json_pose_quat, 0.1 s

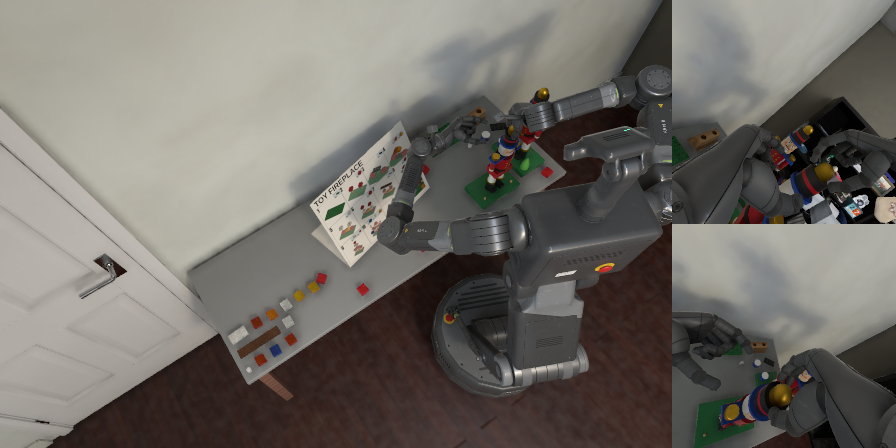R 422 -5 366, 1 1 -100, 97 -23 1, 38, tips 15 20 124, 24 73 125, 7 73 125, -10 40 66, -22 39 59. L 455 78 333, -34 -94 -6, -94 34 0, 42, tips 15 -8 125, 15 -86 125, 6 -43 74, -10 -40 66, -21 -39 59. Base. Camera -483 598 1684, 46 0 -89, -15 -99 -8
{"right": {"position": [0.422, -0.005, 0.366], "rotation": [0.001, 0.784, 0.621, 0.007], "gripper": 0.038, "thumb": [0.015, 0.020, 0.124], "index": [0.024, 0.073, 0.125], "middle": [0.007, 0.073, 0.125], "ring": [-0.010, 0.040, 0.066], "little": [-0.022, 0.039, 0.059]}, "left": {"position": [0.455, 0.078, 0.333], "rotation": [0.561, 0.418, -0.598, 0.392], "gripper": 0.042, "thumb": [0.015, -0.008, 0.125], "index": [0.015, -0.086, 0.125], "middle": [0.006, -0.043, 0.074], "ring": [-0.010, -0.040, 0.066], "little": [-0.021, -0.039, 0.059]}, "base": [0.000, 0.000, 0.000]}

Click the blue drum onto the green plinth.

{"right": {"position": [0.421, -0.009, 0.372], "rotation": [0.001, 0.780, 0.626, 0.006], "thumb": [0.015, 0.020, 0.125], "index": [0.024, 0.074, 0.125], "ring": [-0.010, 0.040, 0.065], "little": [-0.021, 0.039, 0.059]}, "left": {"little": [-0.020, -0.039, 0.059]}}
